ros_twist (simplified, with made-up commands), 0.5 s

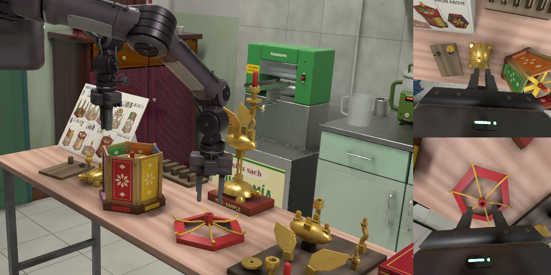R 550 -172 866, 0 0 -100, 94 -34 0, 44. L 333 300 951, 0 0 -100, 50 -87 0, 14. Base. Camera 129 -1418 1392, 30 92 -26, 95 -30 4

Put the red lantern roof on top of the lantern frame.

right_twist: {linear: {x: 0.000, y: 0.000, z: 0.000}, angular: {x: 0.00, y: 0.00, z: 0.00}}
right_gripper: {position: 0.044}
left_twist: {linear: {x: -0.046, y: 0.139, z: -0.021}, angular: {x: 0.00, y: 0.00, z: 0.00}}
left_gripper: {position: 0.014}
cmd_vel: {linear: {x: 0.000, y: 0.000}, angular: {z: 0.000}}
